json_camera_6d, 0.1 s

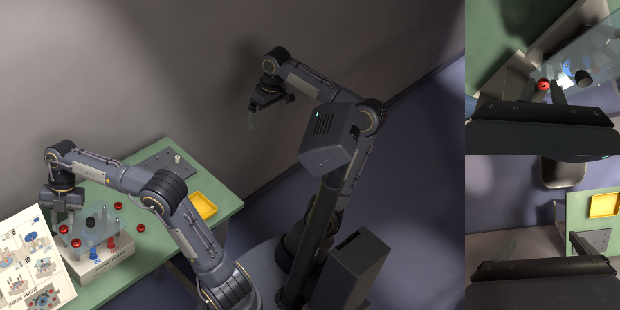R 100 -118 1869, -12 70 70, -73 42 -54, 110. L -467 197 1616, -12 88 45, 99 10 7, 32. Base. Camera 1479, 12 -70 -71
{"right": {"position": [0.100, -0.118, 1.869], "rotation": [0.669, 0.582, -0.462, -0.733, 0.416, -0.538], "gripper": 0.110}, "left": {"position": [-0.467, 0.197, 1.616], "rotation": [-0.016, -0.460, 0.888, 0.993, 0.099, 0.069], "gripper": 0.032}, "base": [0.000, 0.000, 0.000]}

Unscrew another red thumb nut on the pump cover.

{"right": {"position": [0.100, -0.118, 1.868], "rotation": [0.669, 0.582, -0.462, -0.733, 0.416, -0.538], "gripper": 0.110}, "left": {"position": [-0.464, 0.198, 1.615], "rotation": [0.444, -0.325, 0.835, 0.852, 0.440, -0.282], "gripper": 0.032}, "base": [0.000, 0.000, 0.000]}
